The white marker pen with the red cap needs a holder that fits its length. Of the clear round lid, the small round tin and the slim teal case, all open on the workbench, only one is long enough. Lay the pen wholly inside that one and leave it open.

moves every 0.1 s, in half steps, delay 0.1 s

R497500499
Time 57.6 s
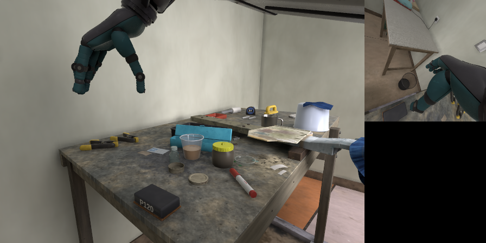C512 R469504340500600500400500498093t515490622i521603619m504605623r487605619l472601598e510463325

Rm500499500
Ri498500500m500485501r500493502l500498501
Ri496500500m500461494r500464501l501481507
Ri495500500m501443477r501442485l504457503
Rm502450466r503440464l509440481
Rm502472471r504463462l509453467
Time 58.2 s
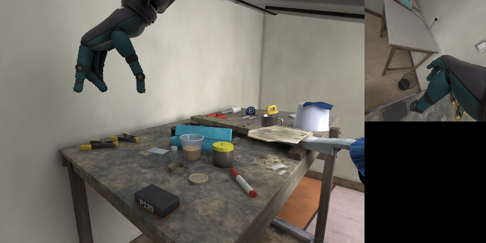C512 R469504339500600500400500498070t515490622i516603619m505547603r489546606l475556601e510463325

Rm501490485r503485473
Rm501497494r501497492l502496488
Rr500499494l502499494
R503508503t500504500i500497501l501499497
R514518508t500508500i499494502
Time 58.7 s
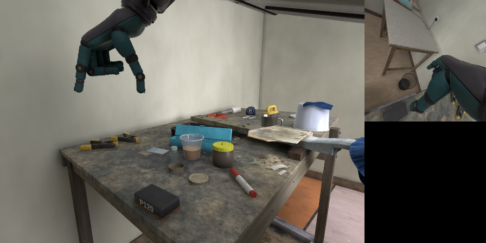C512 R469505340500600500400500498064t515491622i516603619m507536587r491531579l481533571e511464325

R528532513t500510500i499491503
R544546520t500510500i500490503
R554558525t500510500i500490502
R561568526t500511500i500490502
R567572524t500510500i500489501
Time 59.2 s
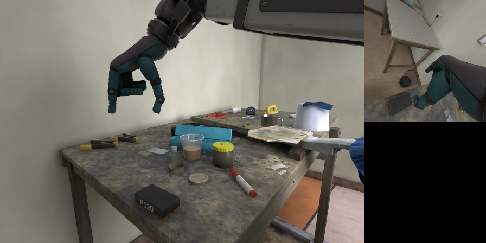C512 R482518345499600500400499498040t515507622i515588622m507536587r491531578l481532571e522475329

R569570524t500507500i500494501
R570566523t500506500i500496500
R573564524501498497500t500505500i500496500
R575562523501496497500t500504500
R579558522500494500500t500499500
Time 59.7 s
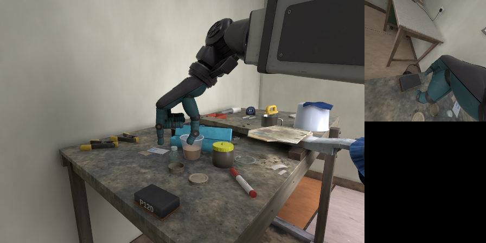C512 R502537352500600500400500497025t515517622i515578623m507536587r491531578l481532571e539490333

R582554521500494500500t500500499
R584548518501492497500t500498500i500498500l501500500
R587544517501492497500t500504499i500493499m500500498r500500498l501500499
R591538515499492498500t500500501i499500500m499500500r500500499l501500500
R590538511499492498500t500502500i500498500
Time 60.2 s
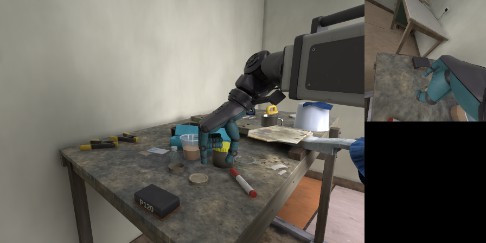C512 R526550357499600500401499490022t515518622i515574623m506536586r491531578l482532570e558501339

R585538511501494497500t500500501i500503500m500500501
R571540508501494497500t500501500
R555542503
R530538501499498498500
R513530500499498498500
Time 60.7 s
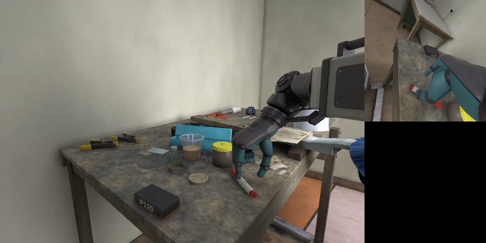C512 R544561359499600500401499485023t515519622i515577623m506536587r491531578l482532570e571509342

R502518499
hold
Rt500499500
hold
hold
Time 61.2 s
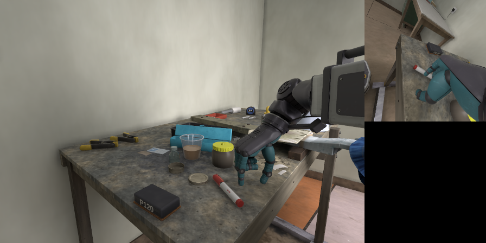C512 R544563359500600500401500485023t515518622i515577623m506536587r491531578l482532570e572511342

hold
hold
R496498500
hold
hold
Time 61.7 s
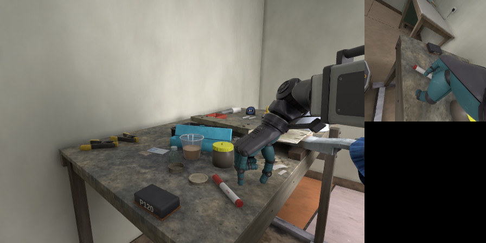C512 R544563359500600500401500485024t515518622i515577623m506536587r491531578l482532570e571511342

hold
hold
R489500493500498500500
R478502487500494500500
R466502478500490500500
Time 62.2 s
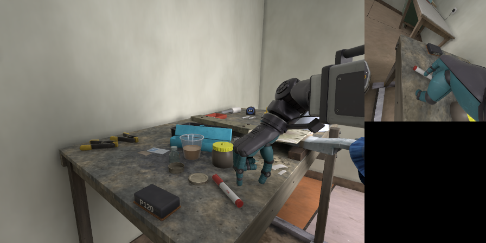C512 R542564358500600500402500483024t515518622i515577623m506536587r491531578l482532570e569511341

R458502473500488500500
R455502472500488500500
R461502476500488500500
R472500483500492500500
R481500488500496500500
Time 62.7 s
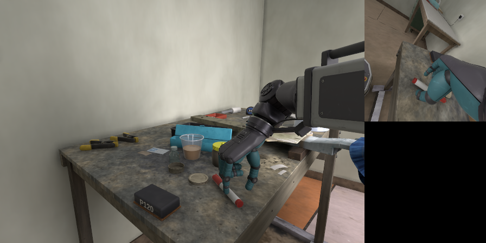C512 R532564351500600500404500473024t515518622i515577623m506536587r491531578l482532570e561512338

R489500493500498500500
hold
hold
hold
R501508502t500504500i500497500
R501518504t500505500i500495500
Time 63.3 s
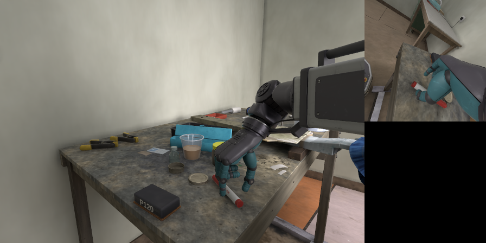C512 R531565351500600500404500472023t515519622i515576623m506536587r491531578l482532570e560512338

R501526504t500505500
R501528502t500505500
R500524500t500504500i500497500
R500516500
R498508501
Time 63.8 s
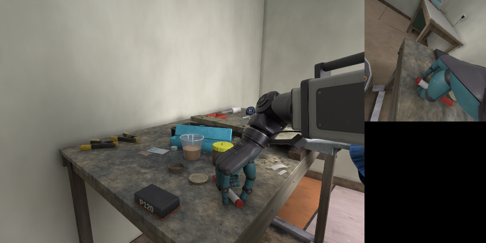C512 R532571351500600500404500472013t515525622i516570623m506536587r491531578l482532570e560517338

Rt500503499
Rt500508498i500495499m500499497r500499497l501500498
Rt501513496i501489498m500498496r500499496l502499496
R497506499t501514496i501489498m500498496r500499496
R497502499t501508498i501494499m500498496r500499496l502499496
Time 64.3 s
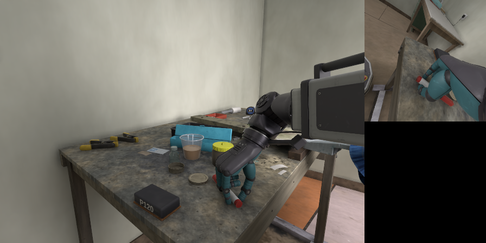C512 R531571351500600500404500472000t516535619i516563622m506534583r491530575l483531567e560517338

R500500500t500506499i501492499m500498496r500499496l501499496
R500498500i501491498m500499496r500499496l501499496
Rt500508498i501490498m500499496r500499496l501500496
Rt501510497i502490498m500499496r500499496l501500497
Rm500499496r500499496l501500497
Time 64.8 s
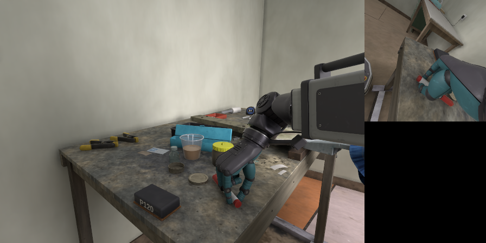C512 R532571352500600500404500472000t516535620i516562622m507532577r492529570l483530560e560517338

Rt501511496i502489497m500499496r500499496l500500498
Rt501512496i501486496m500500496r500500496
hold
Rt501513496m500500497r500500497l501501499
hold
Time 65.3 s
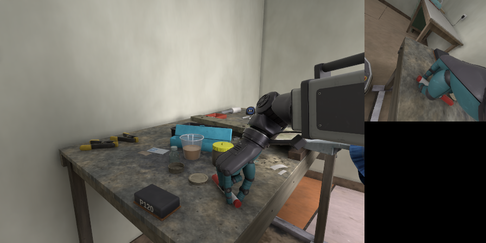C512 R532571352500600500404500472000t516535621i516562622m507532572r492528566l483531557e560517338

R496490501
R496478506
R495464510500508500500
R495450515499518503500
R492442520499528503500
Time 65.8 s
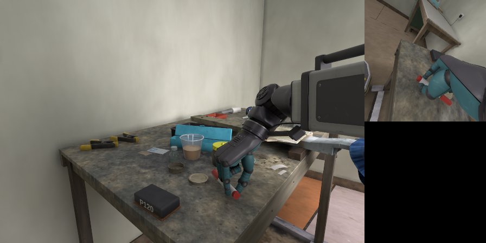C512 R531563354499600500402499478000t515535621i516562622m507532571r492528565l483531556e561511339

R491436527499534503500
R487440535499536503500
R487444541501536502500
R485452546501536502500
R483460547499536503500
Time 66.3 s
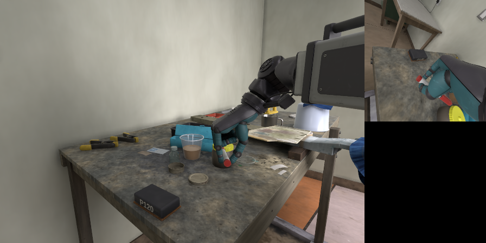C512 R528548364497600499401498511000t515535621i516562622m507532571r492528565l483531556e561499340

R483468551500538504500
R483474553501538504500t502514495i502488497m500501499r500501498
R483482553501536502500
R482486556501536502500
R482492556501536502500
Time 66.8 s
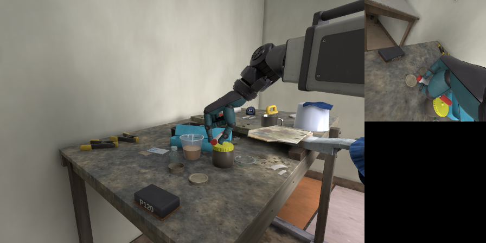C512 R524541379494600500411495545000t516536621i516563622m507533570r492529564l483531556e557495345

R482496556501536502500
R482498556501538502500
R483498553501538502500
R483498553501536502500
R482500554501536502500
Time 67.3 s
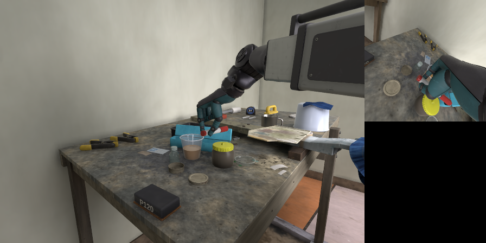C512 R520540394492600501431494572000t516537621i516563622m507533570r492529564l483531556e550494352

R482500554501538502500
R482500554501538502500
R482498554501536502500
R482498554501536502500
R482500556501538502500
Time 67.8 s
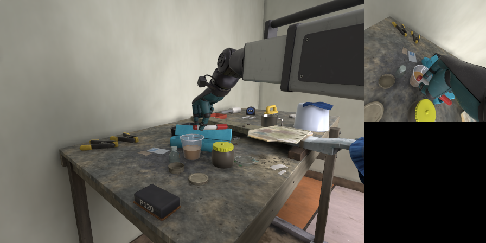C512 R515540409490599503460493591000t516537621i516563622m507533570r492529564l483531556e541494360

R482500556501538502500
R482498556501536502500
R482498556501536502500
R480498556501536502500
R479498559500538500500
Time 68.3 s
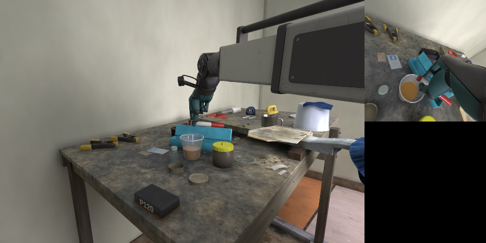C512 R511539425489599506494493600000t516537621i516563622m507533570r492529564l483531556e529494371

R480500561500538500500
R479500563499536503500
R479500563499536503500
R479500563501536502500
R481502558501530502500
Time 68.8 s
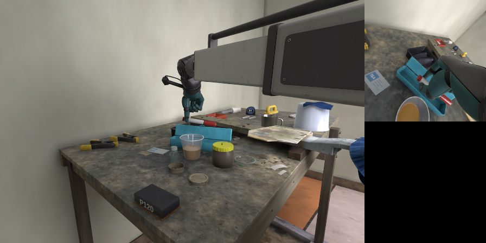C512 R506539443490599509528495596000t516537621i516563622m507533570r492529564l483531556e515493388

R483502551501526502500
R487502539500520500500
R490500525500514500500
R494500513
R497498503502502499500
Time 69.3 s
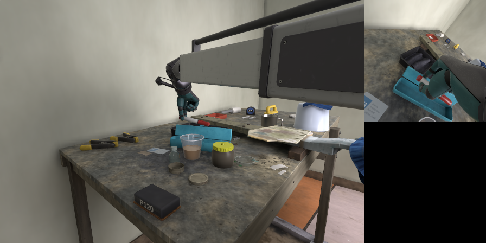C512 R503540453490599510543495590000t516537621i516563622m507533570r492529564l483531556e508494398

hold
hold
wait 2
R499516498501500504500
R500534496503500507500
R502554495507498514500
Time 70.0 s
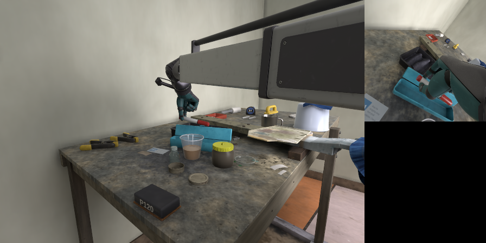C512 R503543453489599511544495590000t516537621i516563622m507533570r492529564l483531556e509497397

R503566497509498518500
R503564497507498514500
R499552496505500509500
R499538496
R499524498501500502500
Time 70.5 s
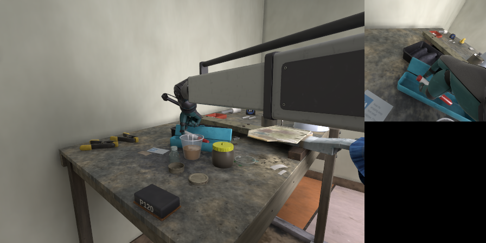C512 R503558453477596517543495590000t516537621i516563622m507533570r492529564l483531556e514512394

R499512498
hold
hold
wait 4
Rt501507498i501493499r500500499
R499500496t500501500i500501500r500501500
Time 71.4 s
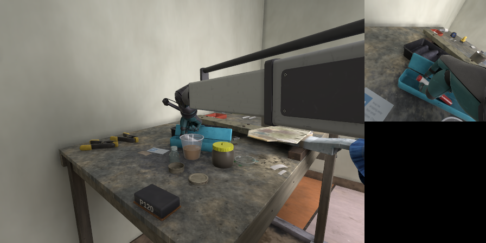C512 R503561453477596517543495590000t516536621i516564622m507533570r492529564l483531556e515514394

Rt500499500r499500500
Rr500500499
R497498499t500499500i500501500r500500499
hold
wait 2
R497484499
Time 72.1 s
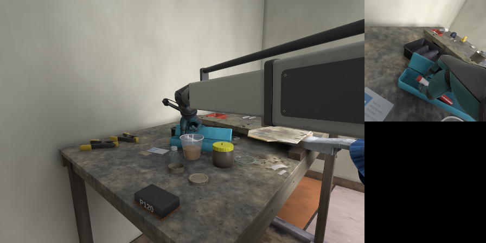C512 R503561452477596517543495590000t515534621i516566623m507533570r492529565l483531556e515514394

R497464499t500495500i500504500m500500501r500500501l500500501
R499442496t500488500i500510500m500502505r499501506l499500502
R498424494t500485500i500513500m500501510r499501507l499500507
R494410489t500485501i500514500m500502512r499502509l499500510
R491408486t499486501i499513499r500501507l500501507
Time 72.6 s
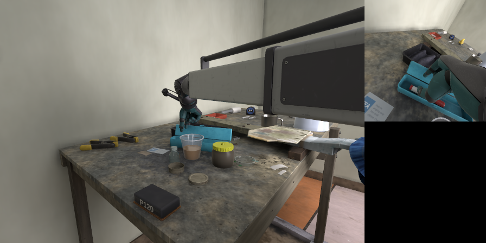C512 R503547452477596517543495590019t515522621i516577623m507534577r491530571l482531561e514499393

R489420483i499508499m499502507r500501503
R489436483t500495500i500503500r500501502l500501505
R493454486i500499500
R495470491l500501502
R496486495l500500502
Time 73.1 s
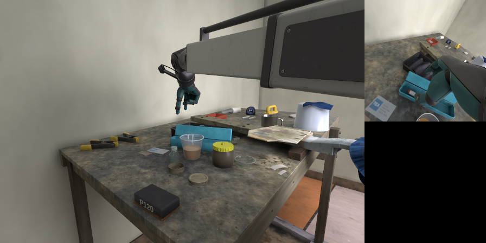C512 R501529448477596517543495590036t515510622i515586623m506536586r491532578l482532569e513486390

hold
hold
hold
hold
hold
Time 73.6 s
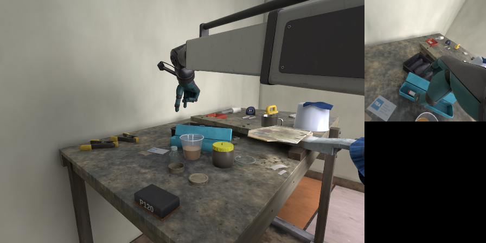C512 R501528448477596517543495590036t515510622i515585623m506536586r491532578l482532570e513486390

R499500498
hold
hold
hold
hold
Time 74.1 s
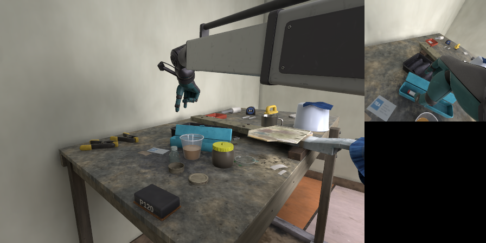C512 R501529448477596517543495590036t515510622i515585623m506536586r491532578l482532570e513486390

done
